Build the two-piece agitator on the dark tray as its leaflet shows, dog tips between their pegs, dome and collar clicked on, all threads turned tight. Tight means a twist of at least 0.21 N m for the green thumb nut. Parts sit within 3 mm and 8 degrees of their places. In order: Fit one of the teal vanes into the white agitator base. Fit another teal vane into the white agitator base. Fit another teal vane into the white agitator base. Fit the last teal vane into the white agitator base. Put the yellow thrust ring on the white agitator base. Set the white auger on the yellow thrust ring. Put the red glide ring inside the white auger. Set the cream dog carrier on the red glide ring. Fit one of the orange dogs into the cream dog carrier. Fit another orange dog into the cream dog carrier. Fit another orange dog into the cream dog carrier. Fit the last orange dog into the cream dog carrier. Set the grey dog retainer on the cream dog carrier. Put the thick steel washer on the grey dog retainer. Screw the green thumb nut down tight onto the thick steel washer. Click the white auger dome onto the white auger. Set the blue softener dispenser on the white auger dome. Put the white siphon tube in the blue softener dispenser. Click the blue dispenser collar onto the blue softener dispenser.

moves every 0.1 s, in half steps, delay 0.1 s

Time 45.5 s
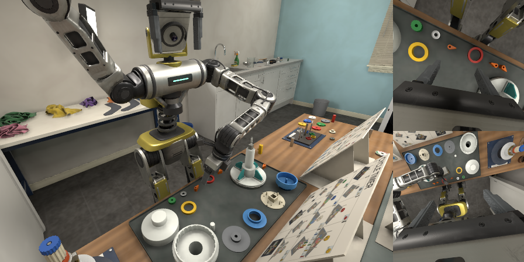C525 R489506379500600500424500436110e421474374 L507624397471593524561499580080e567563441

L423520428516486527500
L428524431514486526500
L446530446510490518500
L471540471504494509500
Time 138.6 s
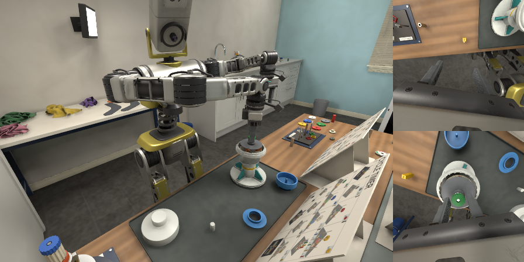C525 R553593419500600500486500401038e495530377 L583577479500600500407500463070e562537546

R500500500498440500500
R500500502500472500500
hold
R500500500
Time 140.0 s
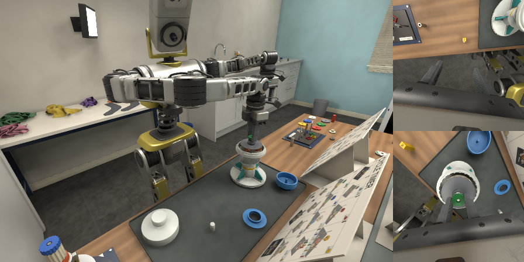C525 R553593419500600500521500402027e495531377 L583577479500600500407500463070e562537546

R500500500500592500500e500490502
R500500498500600500500
R500500498500604500500
R500500498500604500500
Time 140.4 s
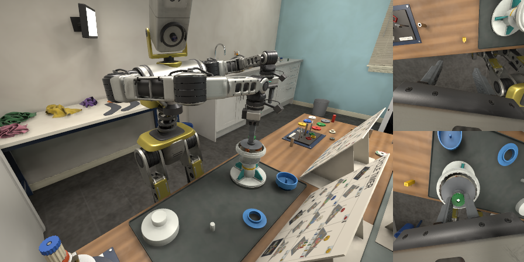C525 R553593419500600500455500411027e495529377 L583577479500600500407500463070e562538546

R500500498500604500500
R500500498500604500500
R500500498500604500500
R500500498500604500500
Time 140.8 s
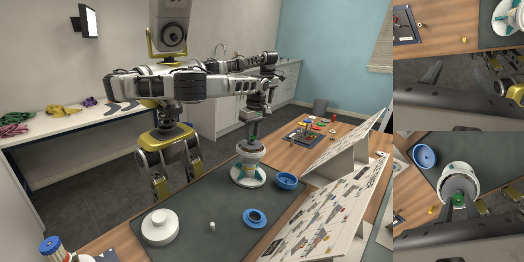C525 R554593419500600500405500469027e495528377 L583577479500600500407500463070e562538546

R498500498500604500500e496484499
R498500498500604500500
R498500498500604500500
R498500498500604500500
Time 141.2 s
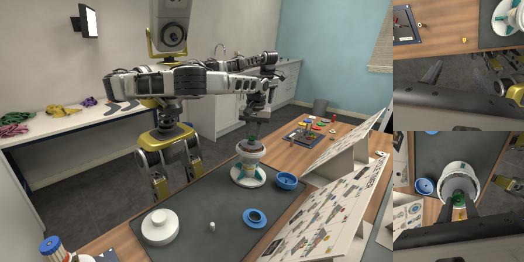C525 R554593419500600500410500544027e495526378 L583577479500600500407500463070e562537546

R498500498500604500500
R498500498500604500500
R498500498500604500500
R496500499500604500500
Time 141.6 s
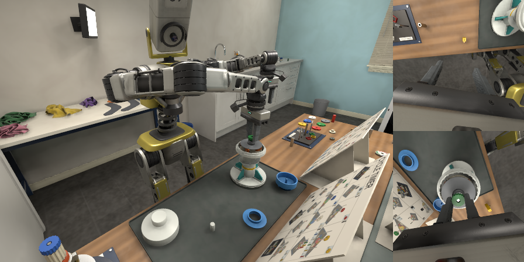C525 R554593419500600500467500595027e495524379 L583577479500600500407500463070e562537546

R496500499500604500500
R496500499500604500500
R496500499500604500500e502480510
R496500501500604500500
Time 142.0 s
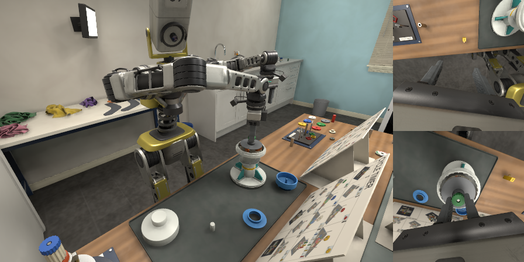C525 R554593419500600500544500590027e495521380 L583577479500600500407500463070e562537546

R496500501500604500500
R496500501500604500500
R496500501500604500500
R498500500500604500500
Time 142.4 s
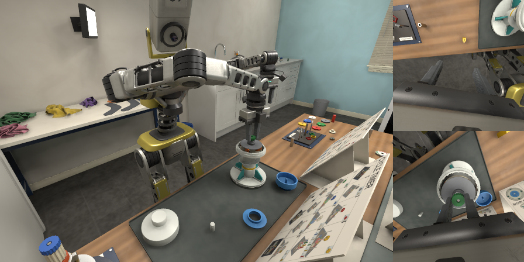C525 R554593419500600499594500533027e495517382 L583577479500600500407500463070e562537546

R498500500500604500500
R498500500500596500500
R498500500500584500500
R498500500500560500500
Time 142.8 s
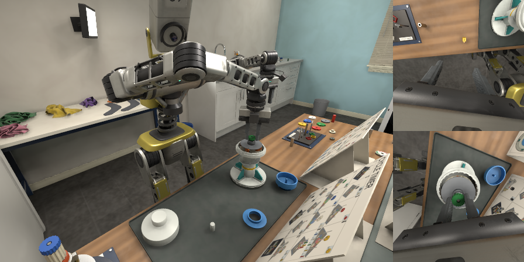C525 R553593419500600499592500461027e495514384 L583577479500600500407500463070e562537546

R498500500500528500500
hold
hold
R498500500500500500511
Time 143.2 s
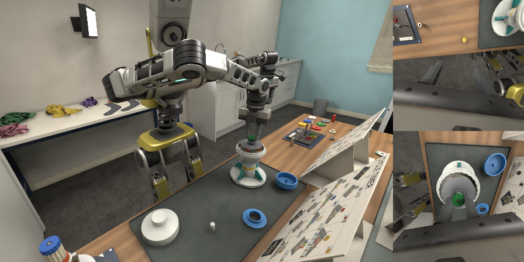C525 R553593419499600499583500444027e495512385 L583577479500600500407500463070e562537546

hold
R500500500
hold
R502500500500494500500
